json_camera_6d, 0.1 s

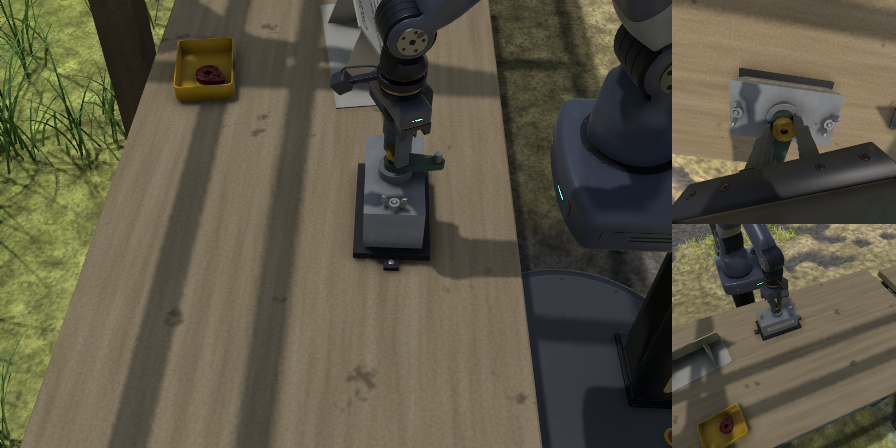R 91 -111 1190, 0 66 75, -37 -70 61, 28. Base. Camera 958, -1 -66 -75
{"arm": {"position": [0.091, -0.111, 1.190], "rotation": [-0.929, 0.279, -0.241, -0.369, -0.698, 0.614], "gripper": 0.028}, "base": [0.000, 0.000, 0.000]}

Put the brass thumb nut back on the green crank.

{"arm": {"position": [0.091, -0.111, 1.189], "rotation": [-0.873, 0.368, -0.319, -0.487, -0.655, 0.577], "gripper": 0.044}, "base": [0.000, 0.000, 0.000]}
